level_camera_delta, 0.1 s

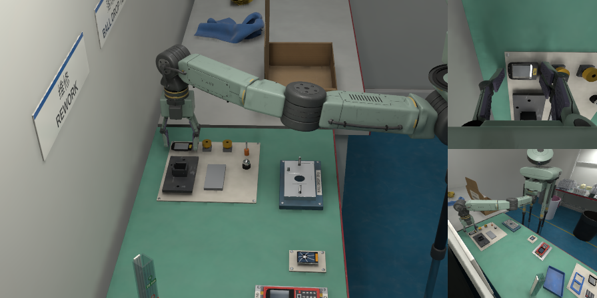R -157 1028 1476, 0 100 0, 100 0 -8, 68. Base. Camera 1059, -2 58 81, 100 4 0

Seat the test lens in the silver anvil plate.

R500504500500500500500 B500500500
